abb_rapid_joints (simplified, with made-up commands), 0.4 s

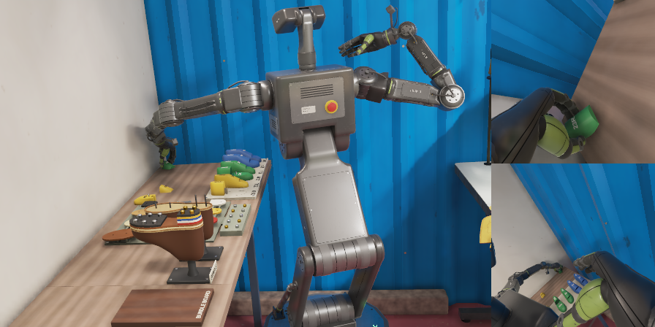R joints 131 118 -57 139 -21 71 -117, 131 -205 486, -11 91 -40, 98 16 8, 96, tips 15 -12 123, 21 106 124, 4 106 125, -13 107 122, -28 104 102. L joints 72 64 -95 55 127 -35 -79, 565 535 25, 21 26 -94, -75 66 1, 35, tips 15 -21 124, 24 -72 125, 7 -70 125, -9 -41 58, -21 -40 52. Torso joints 460. Base. Camera -1835 594 694, 94 -17 -29, -20 -97 -9
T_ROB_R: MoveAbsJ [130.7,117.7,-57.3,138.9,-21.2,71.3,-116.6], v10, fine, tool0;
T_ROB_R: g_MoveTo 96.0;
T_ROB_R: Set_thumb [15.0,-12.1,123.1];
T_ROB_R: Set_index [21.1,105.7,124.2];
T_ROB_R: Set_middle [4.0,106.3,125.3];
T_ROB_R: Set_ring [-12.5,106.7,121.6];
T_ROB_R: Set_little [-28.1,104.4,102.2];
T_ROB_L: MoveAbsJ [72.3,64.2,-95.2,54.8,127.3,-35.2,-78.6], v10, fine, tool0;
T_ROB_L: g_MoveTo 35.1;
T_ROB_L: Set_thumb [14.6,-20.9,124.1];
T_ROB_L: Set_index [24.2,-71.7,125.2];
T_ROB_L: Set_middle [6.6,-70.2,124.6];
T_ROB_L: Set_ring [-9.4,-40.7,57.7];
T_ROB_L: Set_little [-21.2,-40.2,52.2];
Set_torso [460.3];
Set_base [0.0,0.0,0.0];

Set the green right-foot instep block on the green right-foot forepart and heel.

T_ROB_R: MoveAbsJ [130.7,117.6,-57.2,138.8,-21.2,71.3,-116.5], v10, fine, tool0;
T_ROB_R: Set_thumb [14.9,-12.0,123.1];
T_ROB_L: MoveAbsJ [89.2,67.2,-114.9,80.8,88.8,-24.6,-23.3], v300, fine, tool0;
T_ROB_L: g_MoveTo 20.1;
T_ROB_L: Set_thumb [16.6,-35.5,121.6];
T_ROB_L: Set_index [23.3,-64.2,123.6];
T_ROB_L: Set_middle [6.4,-66.1,123.5];
T_ROB_L: Set_ring [-10.3,-42.4,56.2];
T_ROB_L: Set_little [-21.2,-41.3,51.1];
